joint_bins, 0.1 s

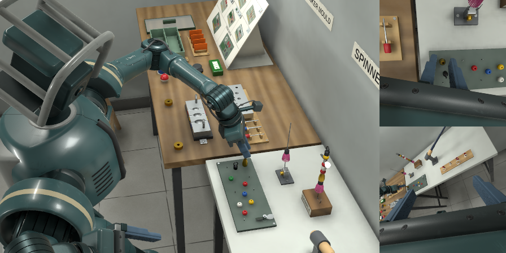R joints -27 72 93 130 -63 98 41, 276 -361 384, 68 35 -65, 9 -91 -40, 110. L joints 65 64 -74 117 -120 74 51, 475 276 69, 39 -2 -92, -5 -100 0, 24. Torso joints 351. Base. Camera 366 -790 1044, -4 77 -64, 100 3 -3

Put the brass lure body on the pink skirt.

128 128 128 128 128 128 128 255 125 127 127 127 125 125 129 56 128 128 128 128
